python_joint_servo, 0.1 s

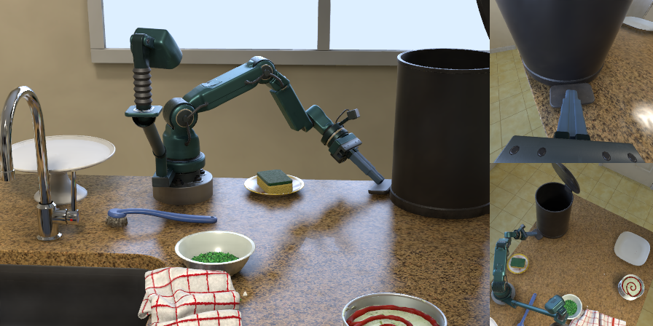R joints -27 61 89 -96 46 -37, 481 64 29, 69 -45 -56, -55 -84 0, 0. Camera 321 -1866 720, -8 94 -32, 100 9 -1
arm.servo_j([-0.475, 1.065, 1.554, -1.677, 0.809, -0.638])
arm.gripper.move(0.000)

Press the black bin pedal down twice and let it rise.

arm.servo_j([-0.472, 1.062, 1.556, -1.665, 0.797, -0.652])
